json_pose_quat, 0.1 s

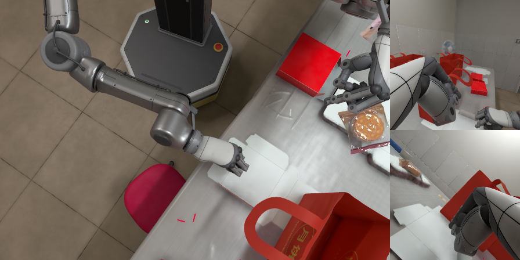R 527 448 67, 12 60 -79, -4 80 60, 0, tips 23 48 87, 19 52 134, 6 47 80, -11 43 72. L 379 548 346, 51 -49 -71, -84 -45 -29, 0, tips 23 -48 87, 19 -52 134, 6 -47 81, -11 -43 71. Camera 664 371 976, -20 -8 -98, -37 93 0
{"right": {"position": [0.527, 0.448, 0.067], "rotation": [0.064, 0.002, 0.947, 0.316], "gripper": 0.000, "thumb": [0.023, 0.048, 0.087], "index": [0.019, 0.052, 0.134], "middle": [0.006, 0.047, 0.080], "ring": [-0.011, 0.043, 0.072]}, "left": {"position": [0.379, 0.548, 0.346], "rotation": [0.067, 0.764, -0.519, 0.377], "gripper": 0.000, "thumb": [0.023, -0.048, 0.087], "index": [0.019, -0.052, 0.134], "middle": [0.006, -0.047, 0.081], "ring": [-0.011, -0.043, 0.071]}}

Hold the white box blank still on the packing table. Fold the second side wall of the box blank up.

{"right": {"index": [0.018, 0.052, 0.135], "middle": [0.007, 0.047, 0.081]}, "left": {"position": [0.391, 0.540, 0.293], "rotation": [0.039, 0.712, -0.624, 0.320], "index": [0.019, -0.052, 0.135]}}
